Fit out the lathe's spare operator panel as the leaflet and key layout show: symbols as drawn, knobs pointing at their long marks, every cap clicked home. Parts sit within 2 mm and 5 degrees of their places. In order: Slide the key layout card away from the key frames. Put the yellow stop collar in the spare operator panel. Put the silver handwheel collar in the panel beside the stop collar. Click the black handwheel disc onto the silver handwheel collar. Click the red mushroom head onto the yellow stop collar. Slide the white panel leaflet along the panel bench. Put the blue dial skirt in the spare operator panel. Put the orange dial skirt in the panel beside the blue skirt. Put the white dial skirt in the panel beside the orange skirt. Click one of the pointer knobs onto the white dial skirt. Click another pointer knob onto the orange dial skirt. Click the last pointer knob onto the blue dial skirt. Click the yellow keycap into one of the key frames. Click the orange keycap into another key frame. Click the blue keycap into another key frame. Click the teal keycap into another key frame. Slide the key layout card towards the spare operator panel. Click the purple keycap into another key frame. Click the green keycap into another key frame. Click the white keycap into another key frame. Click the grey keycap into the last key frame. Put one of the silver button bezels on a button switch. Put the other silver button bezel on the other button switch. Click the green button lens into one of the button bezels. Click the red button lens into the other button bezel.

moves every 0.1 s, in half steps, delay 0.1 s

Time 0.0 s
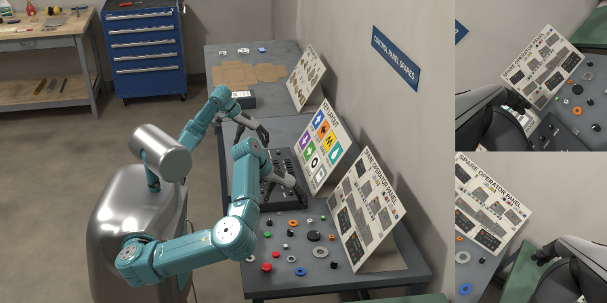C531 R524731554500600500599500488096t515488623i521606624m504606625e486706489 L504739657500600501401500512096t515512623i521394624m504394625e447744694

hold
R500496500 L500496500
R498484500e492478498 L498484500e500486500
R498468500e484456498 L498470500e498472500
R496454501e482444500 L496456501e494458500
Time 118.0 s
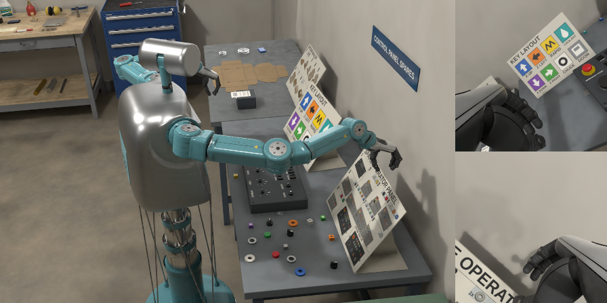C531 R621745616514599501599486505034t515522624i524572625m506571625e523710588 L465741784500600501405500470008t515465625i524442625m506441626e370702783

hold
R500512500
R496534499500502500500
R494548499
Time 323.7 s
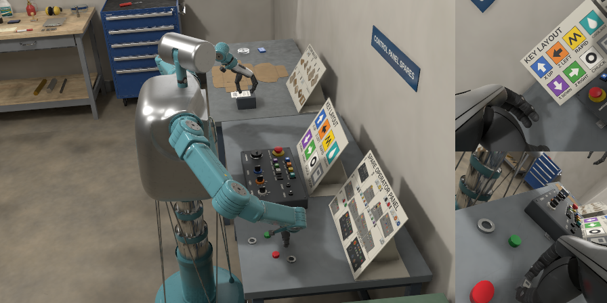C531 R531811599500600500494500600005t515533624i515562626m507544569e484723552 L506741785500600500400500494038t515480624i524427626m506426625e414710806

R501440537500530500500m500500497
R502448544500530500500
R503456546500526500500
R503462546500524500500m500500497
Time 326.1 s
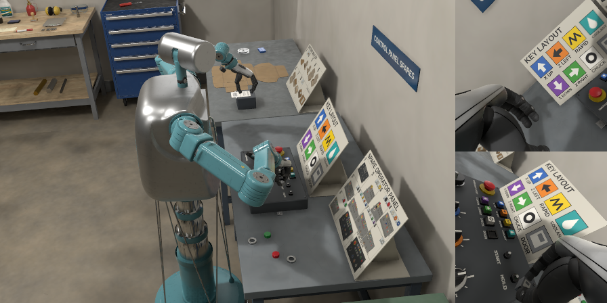C531 R534785659500600500579500562005t515533624i515562626m507545563e504727570 L506741785500600500400500494038t515480624i524427626m506426625e414709806

R503510561500524498500
R503512563500524498500
R503514563500524500500e524528578
R503520563500526500500e521526583
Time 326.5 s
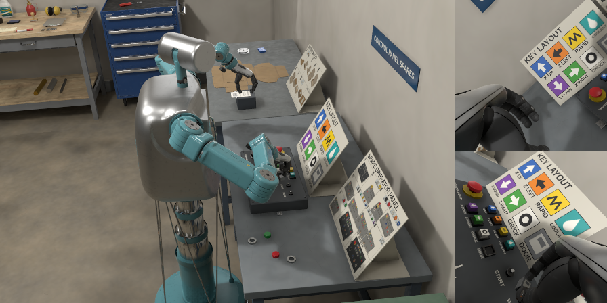C531 R535787672500600500588500548005t515533624i515562626m507545563e510735584 L506741785500600500400500494038t515480624i524427626m506426625e414709806

R503522563500528500500
R503526565500528498500
R503530563500530498500
R504534559500530500500
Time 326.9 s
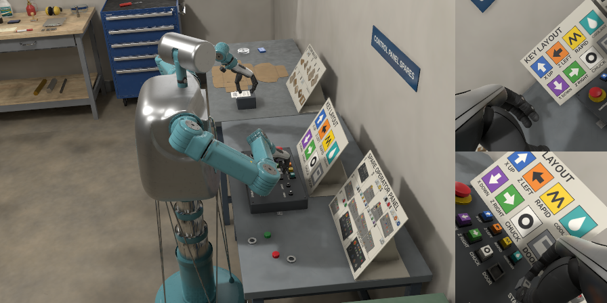C531 R536792685500600500596500529005t515533624i515562626m507545563e512741602 L506741785500600500400500494038t515480624i524427626m506426625e414709806

R502534550500532500500
R501532537500530498500
R501520521500520498500
hold
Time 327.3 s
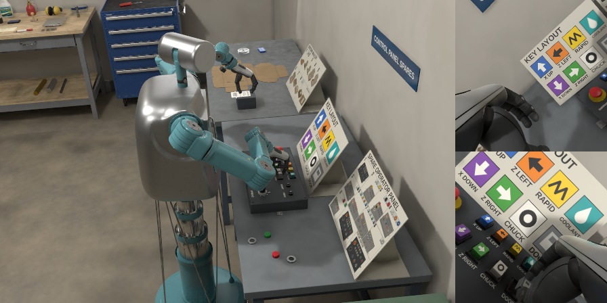C531 R536799694500600500600500507005t515533624i515562626m507545563e510747618 L506741785500600500400500494038t515480624i524427626m506426625e414709806

hold
hold
R498502500
Rt500508498i501491497
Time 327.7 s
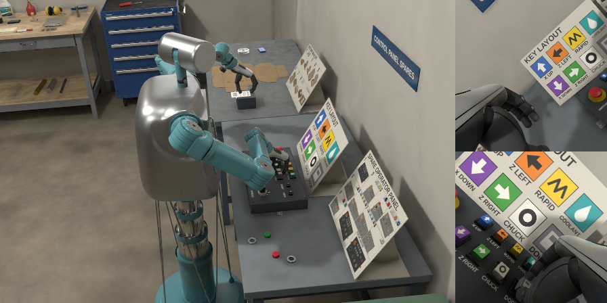C531 R536799695500600500600500506005t515533624i515562626m507545563e509748619 L506741785500600500400500494038t515480624i524427626m506426625e414709806

R498506500
R500510500
R500512500
R500512500
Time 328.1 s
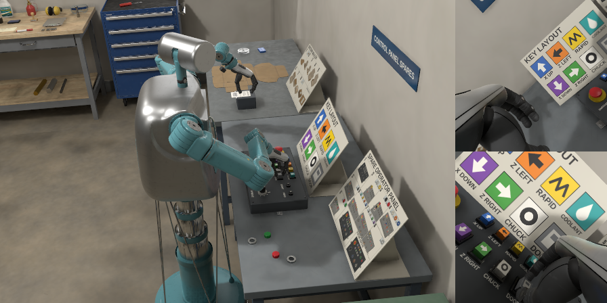C531 R536801695500600500600500506005t515533625i515561625m507545563e509748619 L506741785500600500400500494038t515480624i524427626m506426625e414709806

R500510500e502496500
R500510500
hold
hold
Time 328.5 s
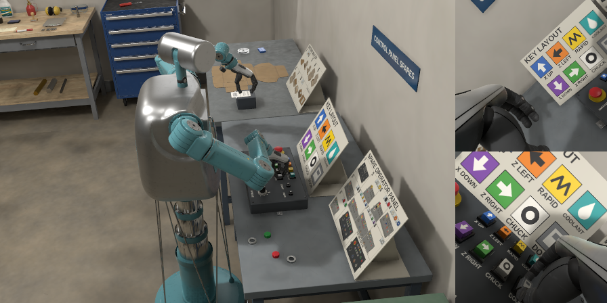C531 R536802695501600500600499506005t515533625i515561625m507545563e509748620 L506741785500600500400500494038t515480624i524427626m506426625e414709806

hold
R499504498t501504499i501496499
R499500498t501500500i500500501
Rt500499500i500501500
R500498500t500498500i500501500
R500490500t500497500i500501499
R500480500t500497500i500502500
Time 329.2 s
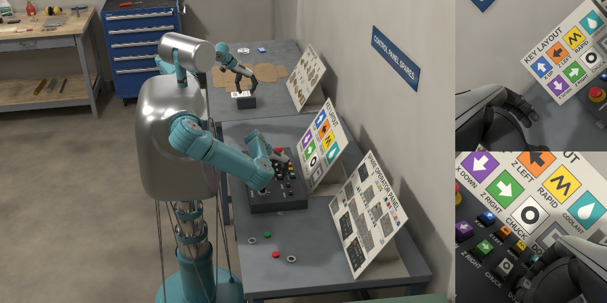C531 R536802695500600500600500506008t515532625i515564626m507545563e509748619 L506741785500600500400500494038t515480624i524427626m506426625e414709806

R500468500t500495500i500504500m500498503
R500462500m500498505
R500462500i500502500m499499507
R500468500m499500506
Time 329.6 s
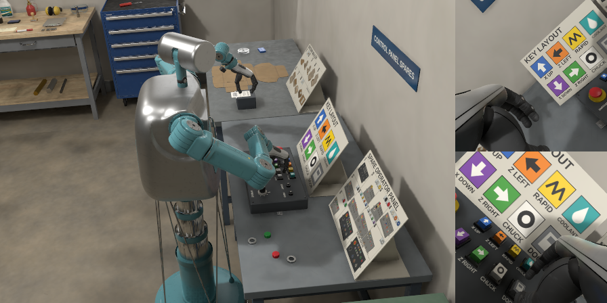C531 R536796695500600500600500506013t515527625i515567626m507543566e510746619 L506741785500600500400500494038t515480624i524427626m506426625e414709806

R500482500m500500502
Rm500500502
Rm500500502
hold
Rm500500502
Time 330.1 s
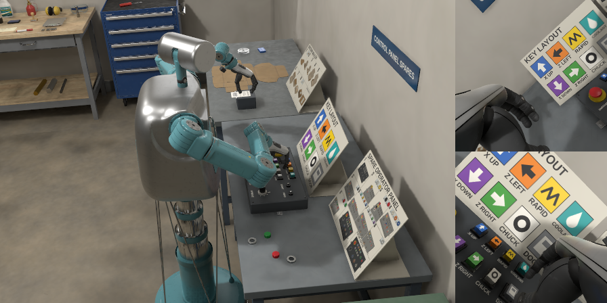C531 R536792694500600500600500506014t515526625i515568626m506543572e511745619 L506741785500600500400500494038t515480624i524427626m506426625e414709806

Rt500499500i499501500
R500498500t500491502i499511502
Rt500478501i499523501m500501501
Rt500468499i500529499
Rt501471497i501525496
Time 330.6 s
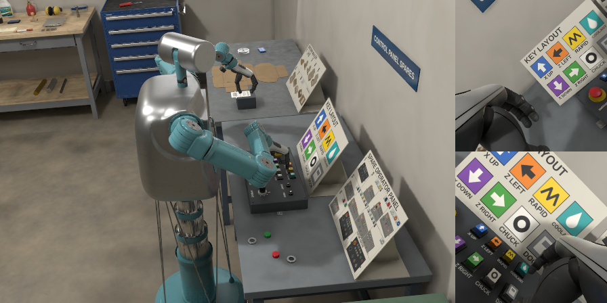C531 R536791694500600500600500506037t515512626i514585628m506543574e511745619 L506741785500600500400500494038t515480624i524427626m506426625e414709806

Ri501515497
Rt500492498
hold
hold
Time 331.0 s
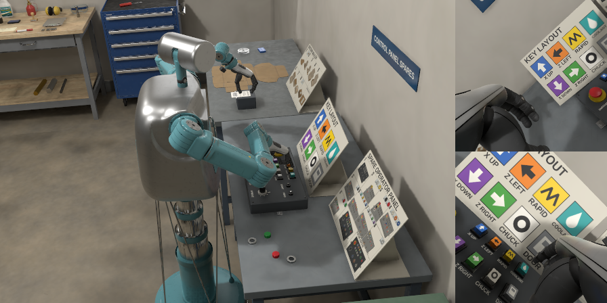C531 R536791694500600500600500506071t515488623i515605624m506544574e511745619 L506741785500600500400500494038t515480624i524427626m506426625e414709806

R499486485500492500500t500505501i500491501
R500470467500484500500t500511501i500485501
R502462443500480500500t500512501i500485496e514472427
R500464424500480502500t500511499i500487489e511470408
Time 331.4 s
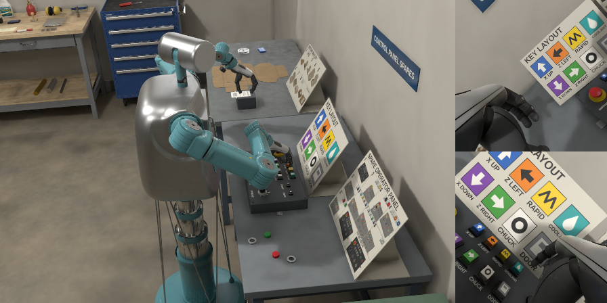C531 R536787690500600500599499513057t515496624i515592625m506544574e512744615 L506741785500600500400500494038t515480624i524427626m506426625e414709806

R498468407500480502500t500510493i501488483e498470390
R499474397500480502500t500512485i501491487e485470379
R500482391500480500500t500511484i500497493e469466375
R499492388498480500500t500506492i500501499e457464376
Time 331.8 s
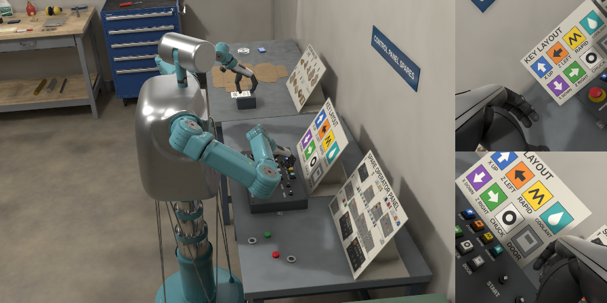C531 R536781670500600500596500528034t516512614i516577608m506544574e512737593 L506741785500600500400500494038t515480624i524427626m506426625e414710806

R498498390498480500500t499502500i500496500m500500499
R498504390500480502500t500501498i500498500m500500501
R498512390500482502500t500500499i500500499m500500501
R500518391500484500500t500503497i500499499m500500499
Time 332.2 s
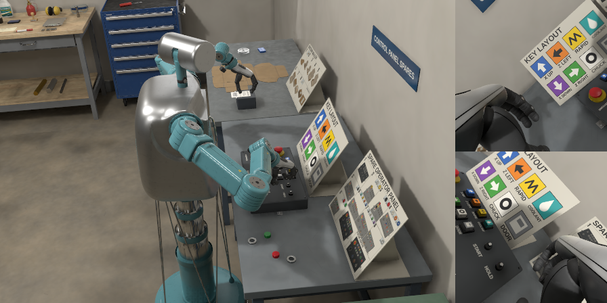C531 R536781647500600500591500541029t516516609i516575607m506544574e501730568 L506741785500600500400500494038t515480624i524427626m506426625e414710806

R500524393500484500500i500501500m500500499
R499530395500482502500t500501500i500498500
R499536395500482502500t501500499i500501501m500500501
R499540397500484500500
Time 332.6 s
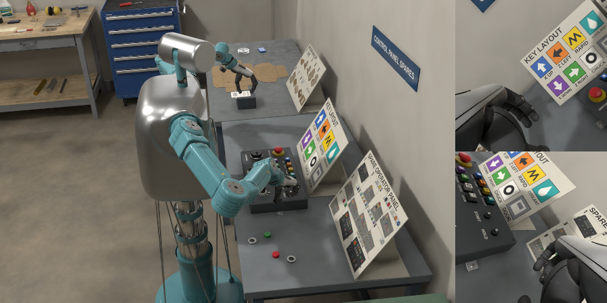C531 R536786625500600499585500553027t515518607i516575607m506544574e484721551 L506741785500600500400500494038t515480624i524427626m506426625e414710806

R500546399500484500500
R499550403500484500500
R499552411500484500500
R499552419500484500500
